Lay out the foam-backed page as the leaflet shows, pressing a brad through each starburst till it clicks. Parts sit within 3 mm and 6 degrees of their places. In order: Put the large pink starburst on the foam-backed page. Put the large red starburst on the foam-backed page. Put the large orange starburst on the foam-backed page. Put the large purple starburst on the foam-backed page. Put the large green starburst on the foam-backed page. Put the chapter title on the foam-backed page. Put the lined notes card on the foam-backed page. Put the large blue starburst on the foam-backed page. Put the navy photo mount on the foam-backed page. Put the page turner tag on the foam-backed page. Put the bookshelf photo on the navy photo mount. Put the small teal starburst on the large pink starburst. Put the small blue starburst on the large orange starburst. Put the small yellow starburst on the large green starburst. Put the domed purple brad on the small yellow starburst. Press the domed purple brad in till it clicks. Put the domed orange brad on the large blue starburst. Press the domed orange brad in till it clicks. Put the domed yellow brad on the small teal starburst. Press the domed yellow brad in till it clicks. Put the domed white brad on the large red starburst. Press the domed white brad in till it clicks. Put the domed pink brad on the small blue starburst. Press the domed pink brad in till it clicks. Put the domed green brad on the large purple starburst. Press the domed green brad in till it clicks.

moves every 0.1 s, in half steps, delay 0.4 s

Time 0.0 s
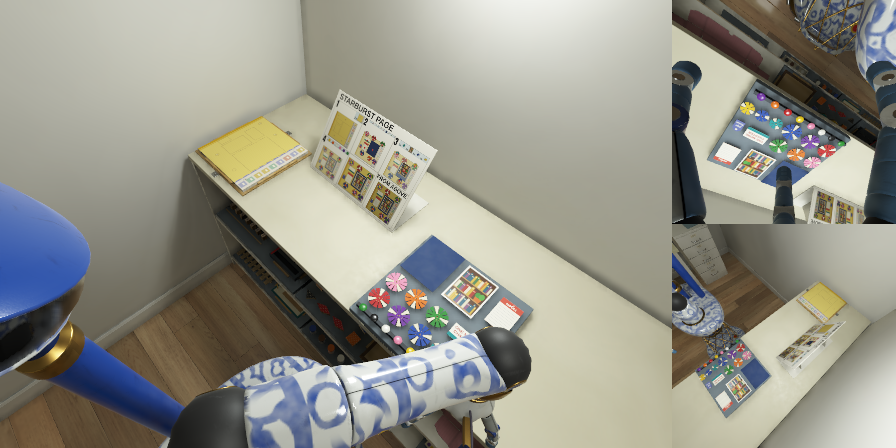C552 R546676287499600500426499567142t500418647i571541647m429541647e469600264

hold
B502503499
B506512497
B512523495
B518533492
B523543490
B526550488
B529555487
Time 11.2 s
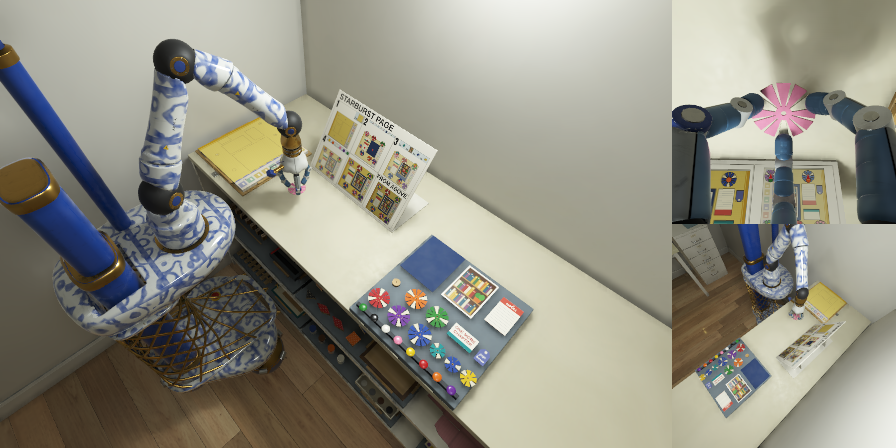C552 R463727473500600500477500597042t500471646i526515647m475514646e405610454

R456498605
R456498603
R454498603
R456498605
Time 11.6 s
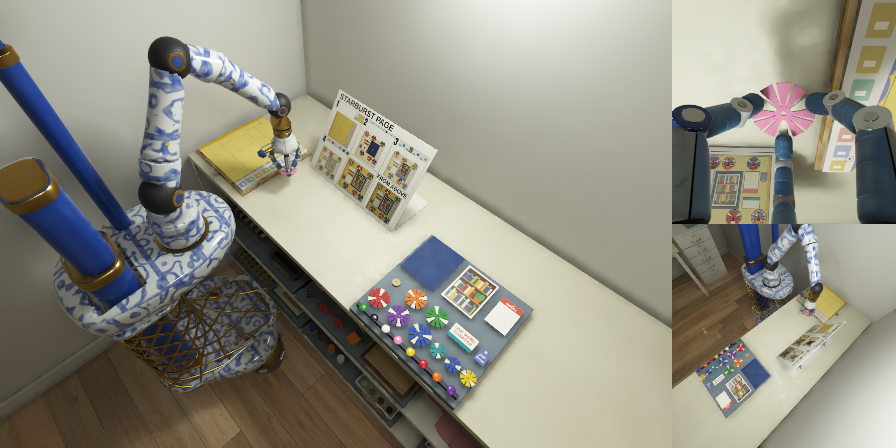C552 R454726492500600500477500597042t500471646i526515647m475514646e399612462

R456498605e475534546
R456498603
R454498603
R456498605503502499500
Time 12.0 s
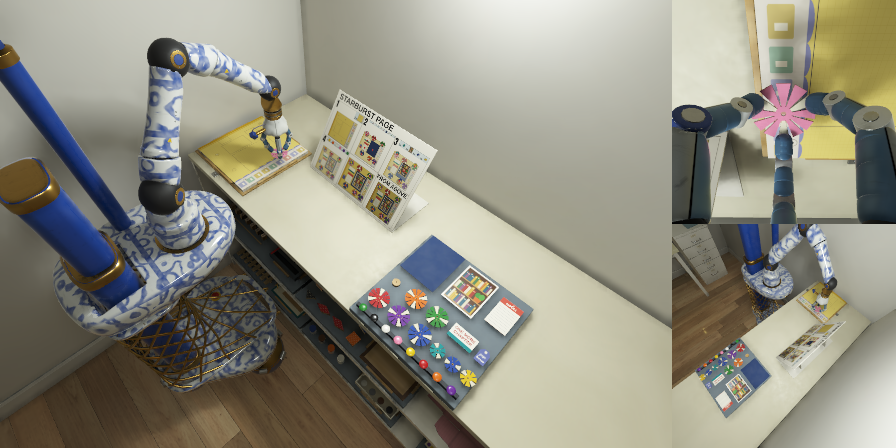C552 R445726515500600500477500597042t500471646i525515647m475514646e394617471

R455498607
R456498603
R461498596
R464498589
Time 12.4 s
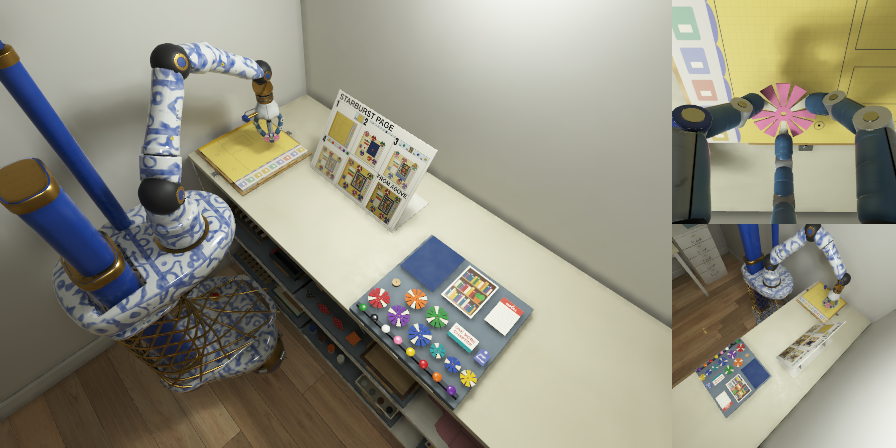C552 R434725540500600499477501597042t500471646i525515647m475514646e390625481

R473498569
R483498547
R493500525
R497500508
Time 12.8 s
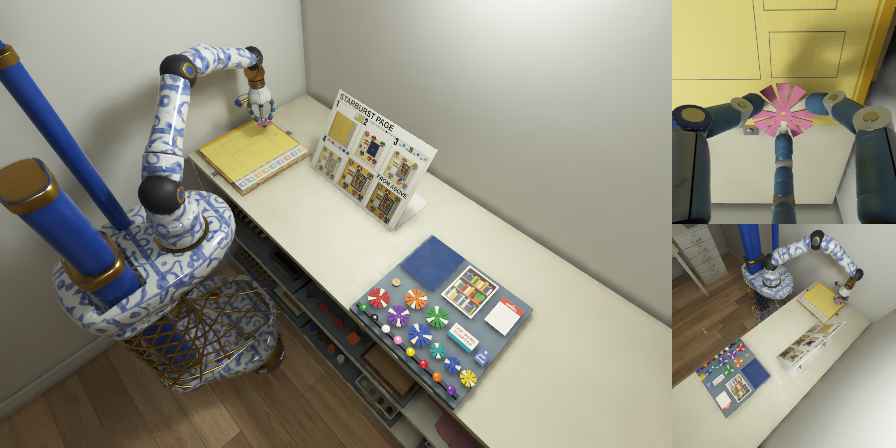C552 R424724561501600499478501597042t500472646i525515647m475514646e388638491

hold
R500498500502500501500
R499502502
R494516506
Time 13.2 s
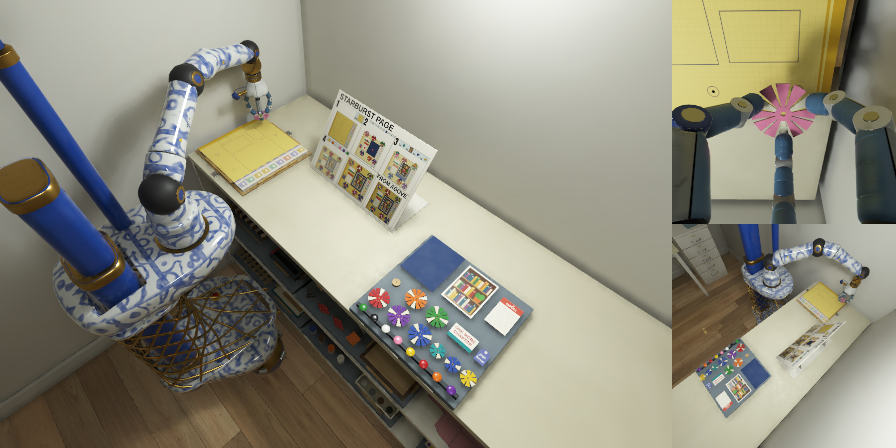C552 R421724569501600499477501597042t500471646i525515647m475514646e390647496

R488530510501500503500
R486538510
R489538507
R492530504e490518509
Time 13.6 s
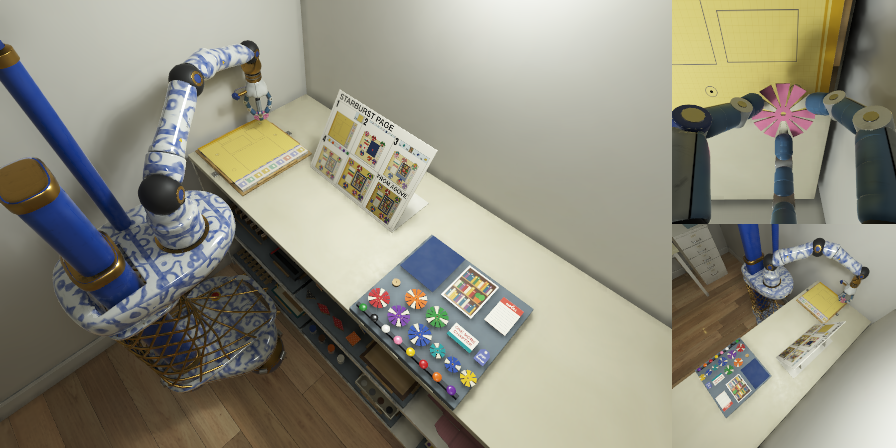C552 R421725570500600500478500597042t500471646i526515647m475514646e390647496

R497524501
R500512500
hold
R500500500t500501499i497498498m502499499
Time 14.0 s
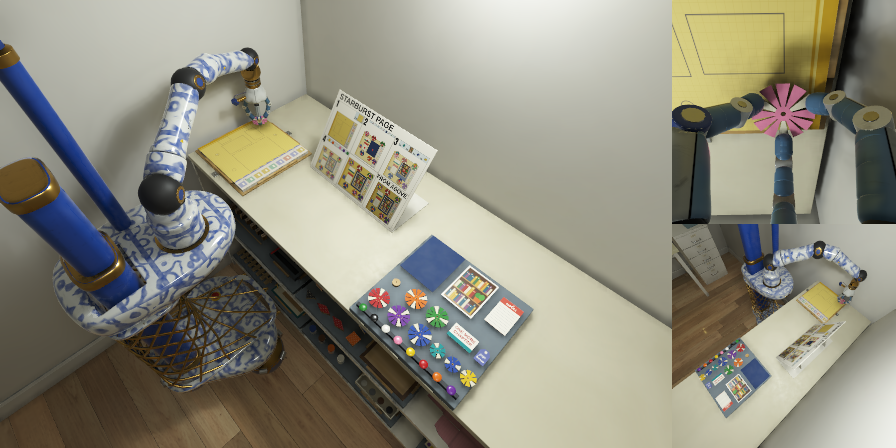C552 R418732572499600501478499597042t500471646i526515647m475514646e389651497

Rt500494500i504501499m496503500
Rt500490500i508504499m492505500
Rt500490500i508505500m491506500
Rt500494500m492504500
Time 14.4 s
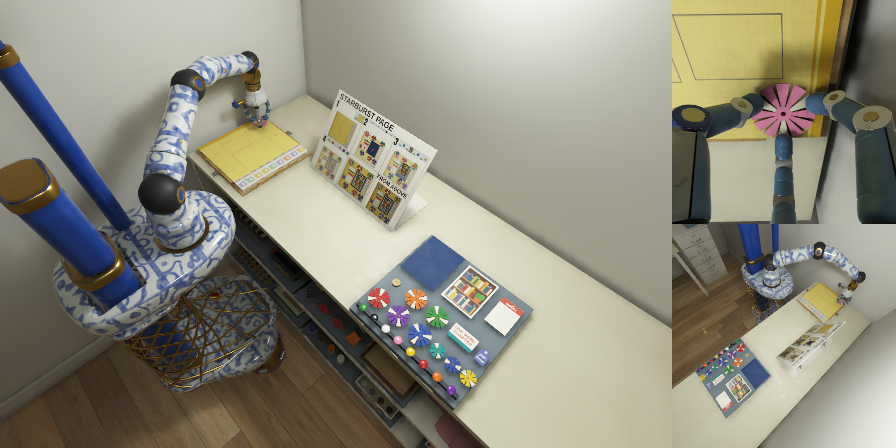C552 R418735572499600501477499597042t500471646i526515647m475514646e388653498

Rm497502500
Ri501500500
hold
hold
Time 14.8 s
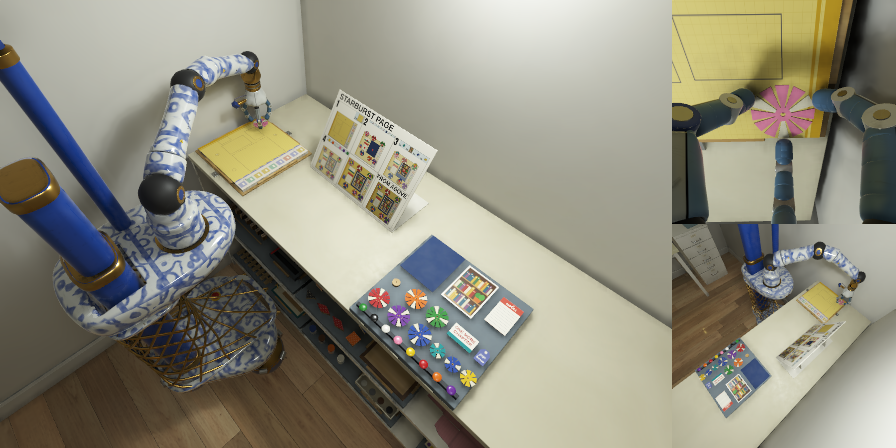C552 R418735572499600501477499597057t500463646i531518646m469518646e388653498

R500494500
R500488500
R500482500
R501476498
R506466489
R515464476t500497500i503502500m497501500
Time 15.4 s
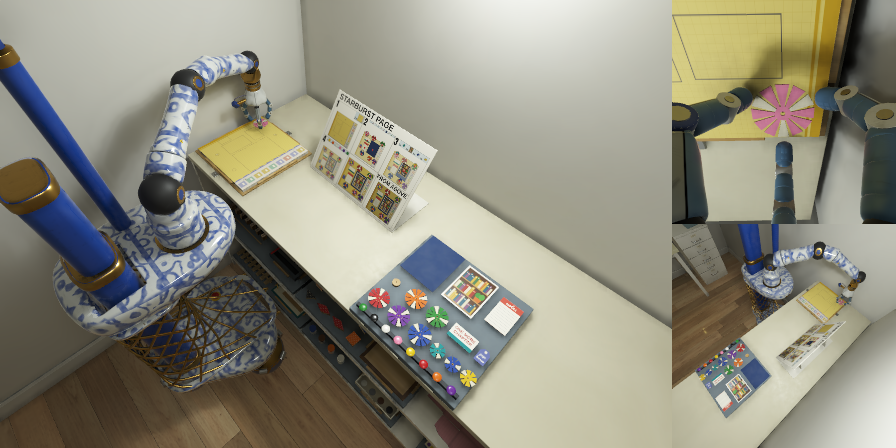C552 R417734572499600501477499597063t500461646i534519646m466520646e388653498

R531476445498502499500t500496500
R543490418
R550496403500502500500
R553498400m499501500
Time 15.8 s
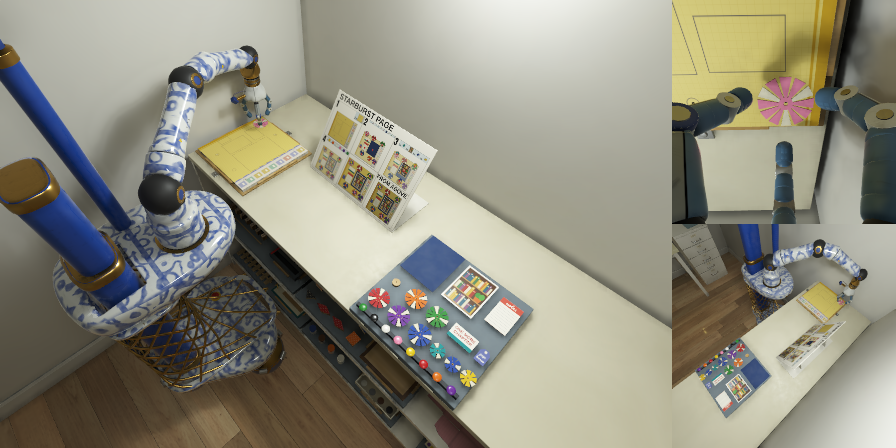C552 R418729571499600501477499597063t500461646i534519646m466520646e388650497

R553498400498502499500e508448460
R552498402e509456463
R552500402496502499500e515460463
R555500401497504501500e522464463
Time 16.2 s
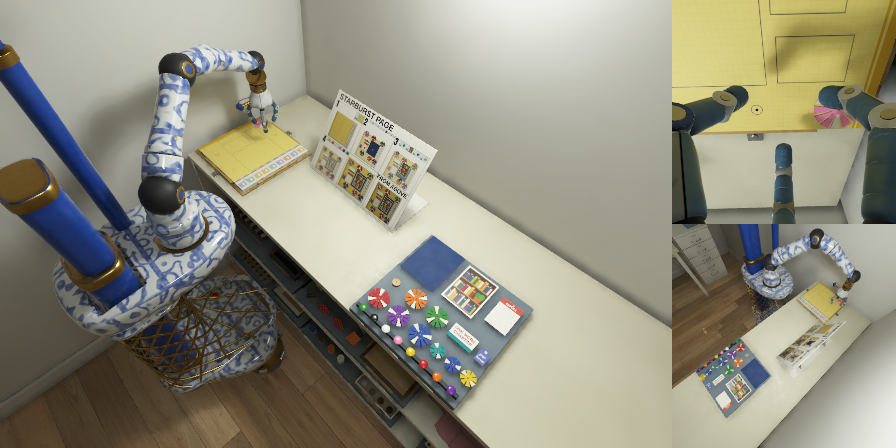C552 R428726554499600502479498598069t500457646i536521646m463521646e388636489

R552500402
R552498402498502499500
R553498400
R552500402498502499500
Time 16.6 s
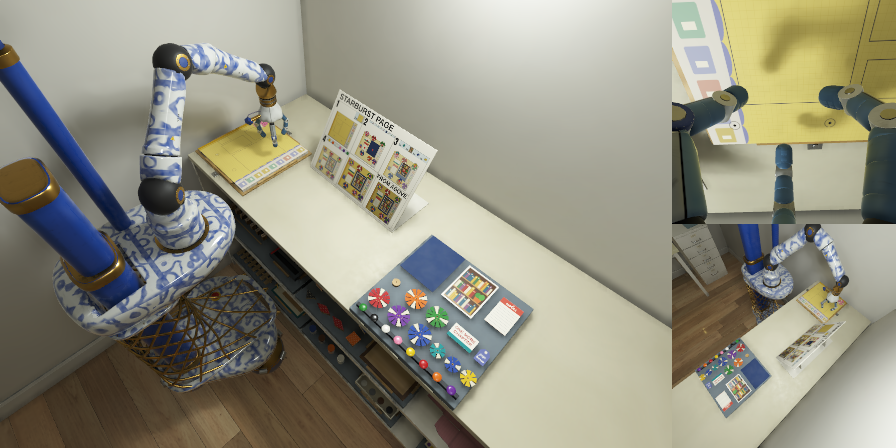C552 R439726533500600501480499598070t500457646i537521646m463521646e391625480

R554500403498504499500
R554498403e525488471
R552500404497502501500
R552500404497502501500
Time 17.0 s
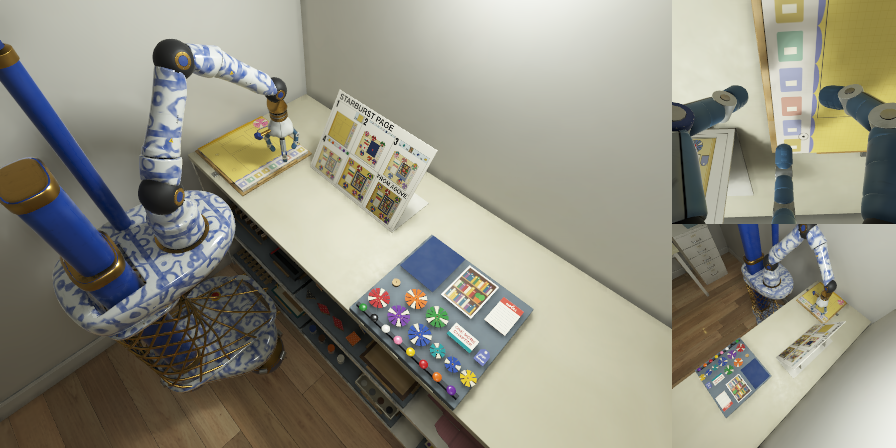C552 R450726512499600501482499598070t500457646i537521646m463521646e397618472

R555500401498502499500
R552500404498502499500
R552500404498504499500
R554500403e534502476
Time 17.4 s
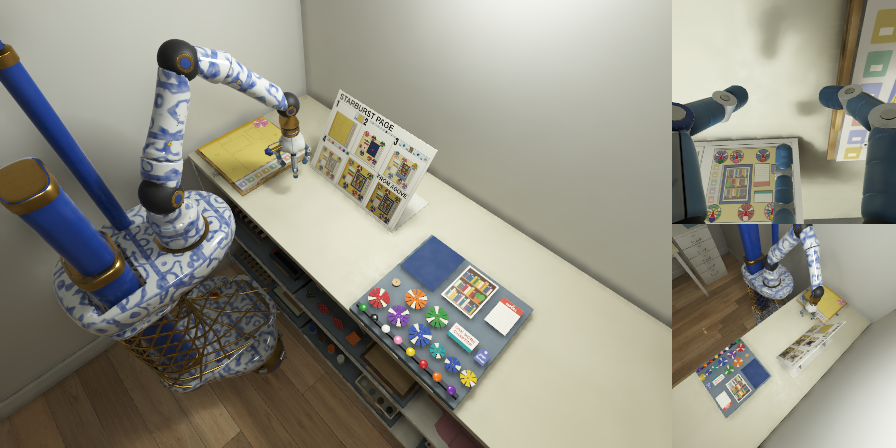C552 R462727492499600501484499599070t500457646i537521646m463522646e403615465

R554500403e536504477
R554500403498502499500e539506476
R552500402498504499500e542508473
R552500402e544512471
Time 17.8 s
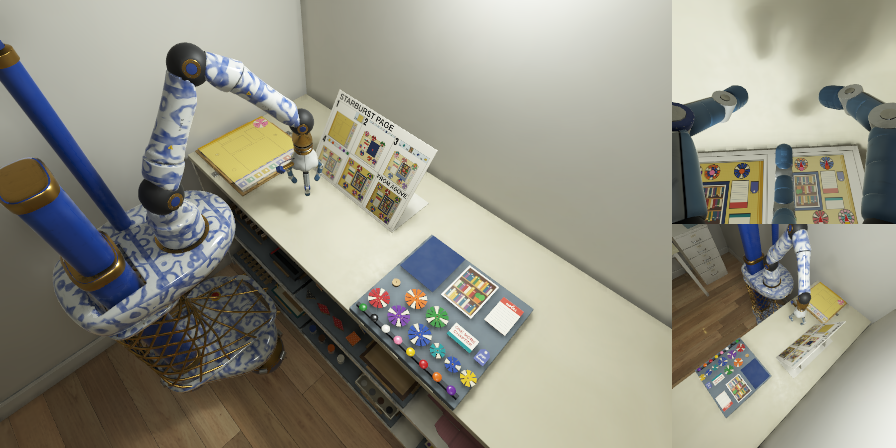C552 R472727473499600500486499599070t500457646i537521646m463522646e410614458

R552500402500502500500e545516470
R554500405501502498500
R554500403501504498500
R554500403498504499500
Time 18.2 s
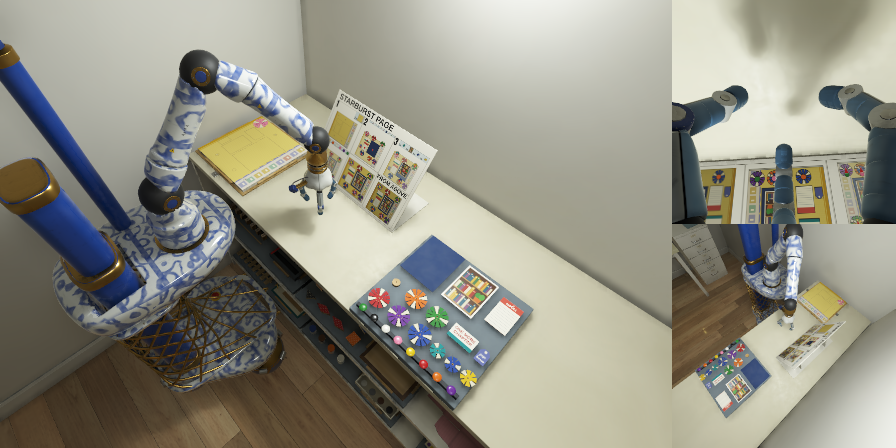C552 R483727453499600500487500599070t500457646i537521646m463522646e419615452

R554502403
R554502403499502497500
R555500401501504498500e549534458
R554500403
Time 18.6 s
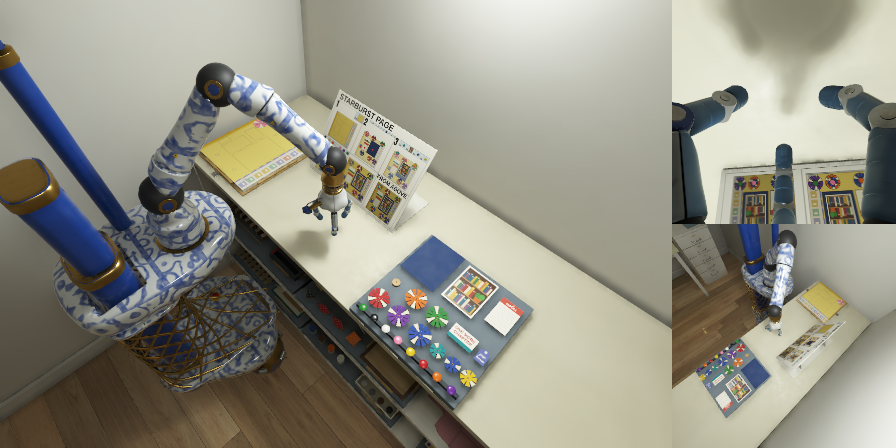C552 R496727429499600501490499599070t500457646i537521646m463522646e429619445

R554500405
R552500402499502497500
R552500402499504497500
R554502405
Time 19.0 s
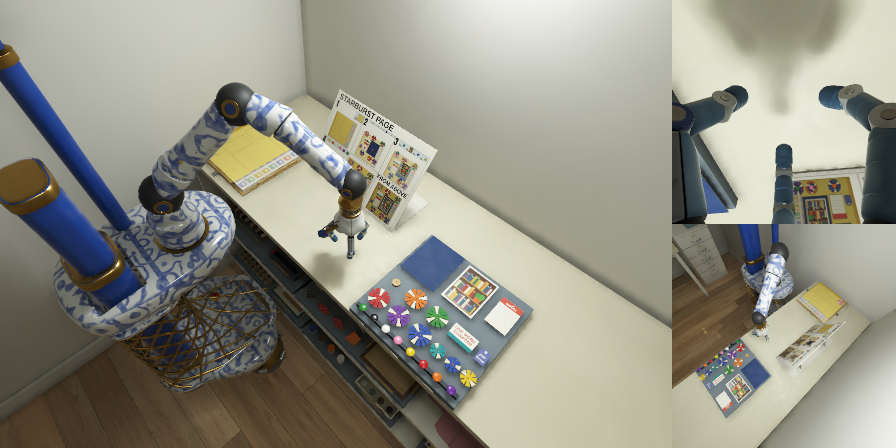C552 R508727409499600500491499600070t500457646i537521646m463522646e440626436

R552502410501504498500
R544500420
R534500436499502497500
R524500458
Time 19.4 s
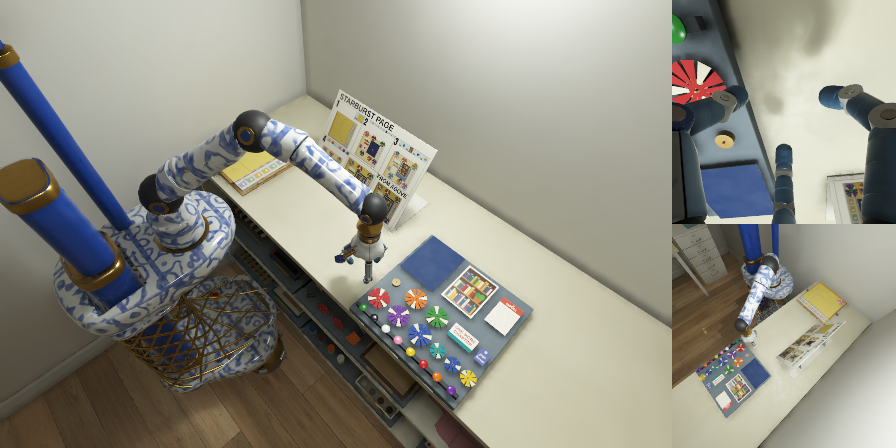C552 R519727388499600500493500600070t500457646i537521646m463522646e450635424

R514500479
R505500493
hold
hold
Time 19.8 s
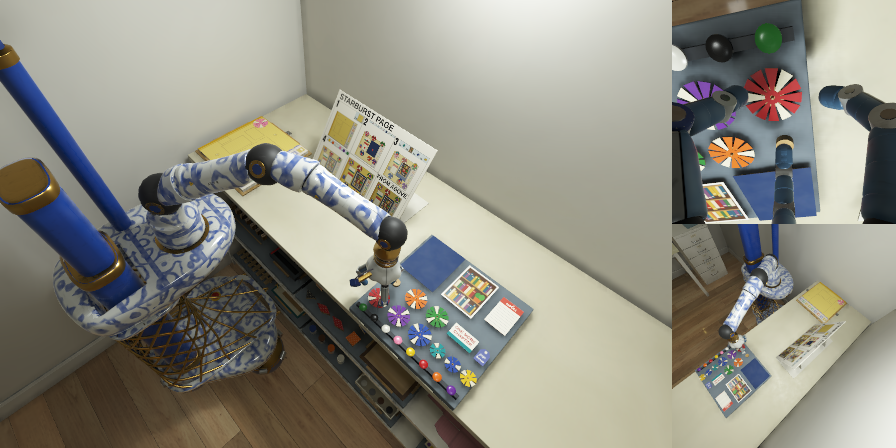C552 R527727373499600500494500600070t500457646i537521646m463522646e456648410

hold
hold
R496512499
R491526497e504504508
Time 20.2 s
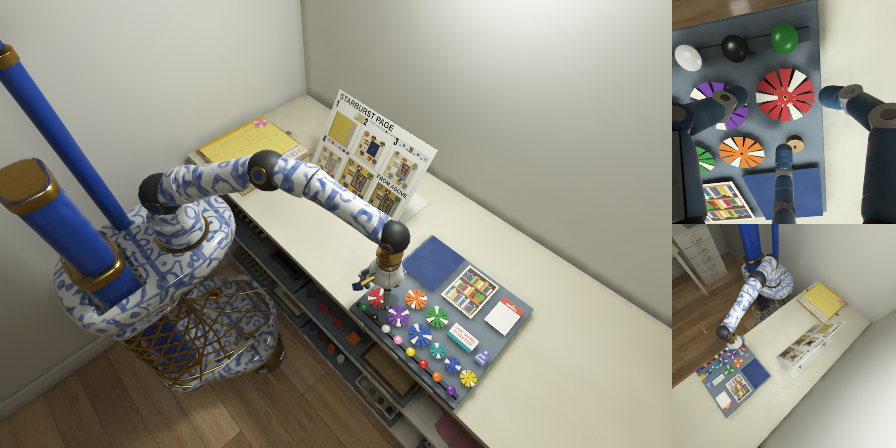C552 R528727371500600500494500600070t500457646i537521646m463522646e457650407

R492528497
R496522501
R498512499
hold
hold
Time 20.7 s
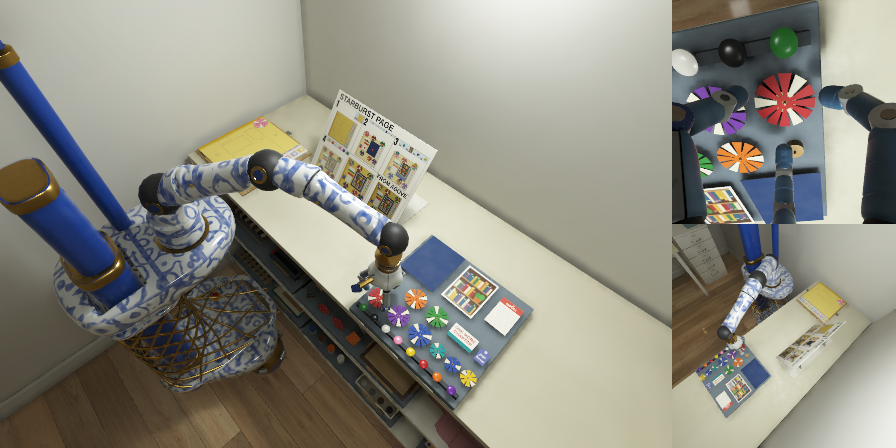C552 R527730371500600500494500600070t500457646i537521646m463522646e457650408

Rt500502500i498499500m502499500
Rt500508500i493496500m507496500
Rt500511500i490494500m510494500
Rt500511500i490494500m510494500
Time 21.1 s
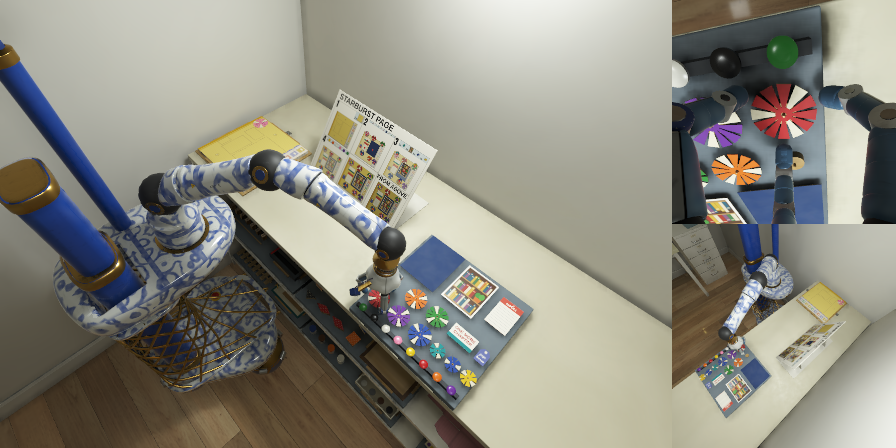C552 R527733371500600500494500600070t500457646i537521646m463522646e458651409

Rt500510500i491495500m510494500
Rt500501499i498499499m502499499
R500502500t500504499i493496498m507496498
Rt500504499i493496498m506497498
hold
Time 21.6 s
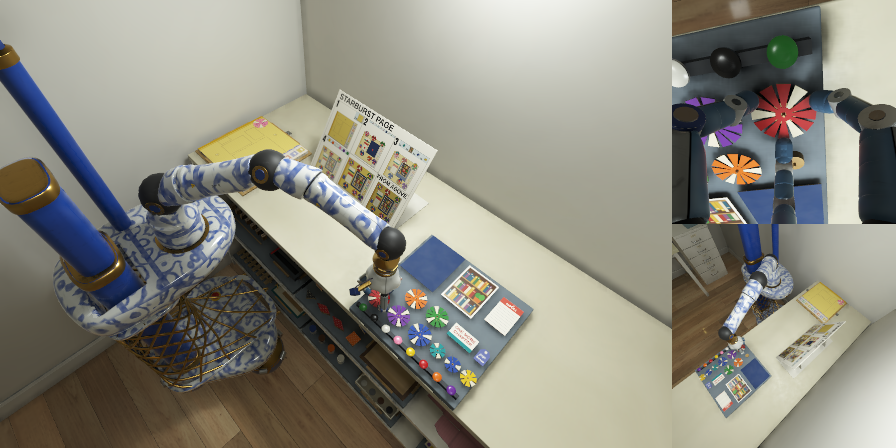C552 R527733371500600500494500600050t500468646i529516647m471517647e458651409

R500500500
hold
hold
R500496500
R500490500
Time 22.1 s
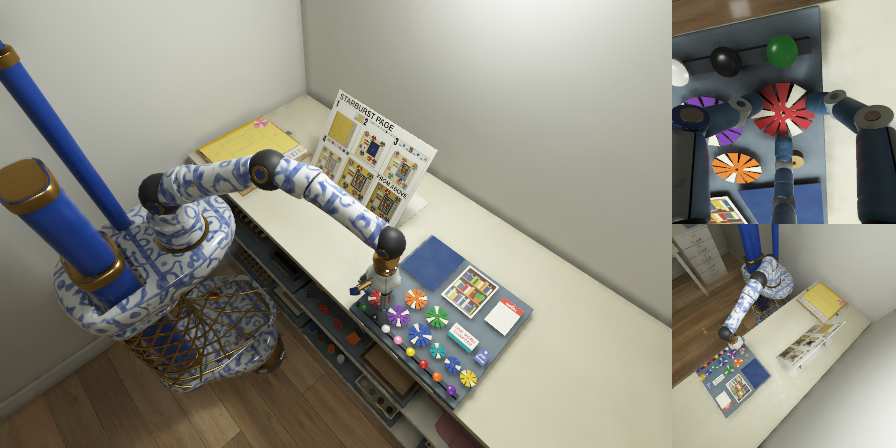C552 R527732371500600500494500600044t500471646i526515646m473515646e458651409

R500482500
R499476502
R492476516
R481480536502502501500
R468488565500504500500
R456496586500504500500
